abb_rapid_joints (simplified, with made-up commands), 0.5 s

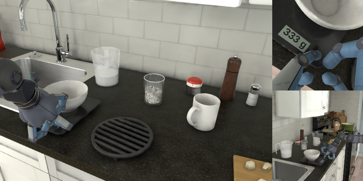R joints -11 9 90 0 -66 105, 483 92 953, 53 10 -84, -3 -99 -14, 7, tips 0 0 146, 23 0 109, 0 23 108, -23 0 108. Torso joints 641. Base. Camera 91 -353 1352, 80 38 -46, 44 -90 2
MoveAbsJ [-10.7,8.9,89.6,-0.2,-65.5,104.8], v10, fine, tool0;
g_MoveTo 7.2;
Set_thumb [0.0,-0.1,146.3];
Set_index [22.8,-0.1,108.6];
Set_middle [0.0,23.0,108.2];
Set_ring [-22.8,0.0,108.3];
Set_torso [640.8];
Set_base [0.0,0.0,0.0];

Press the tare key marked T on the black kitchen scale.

MoveAbsJ [-10.7,8.9,88.1,-0.2,-64.1,104.7], v20, fine, tool0;
Set_thumb [0.0,-0.5,147.1];
Set_index [23.3,-0.1,109.2];
Set_middle [0.0,22.9,108.0];
Set_ring [-22.9,0.0,108.2];
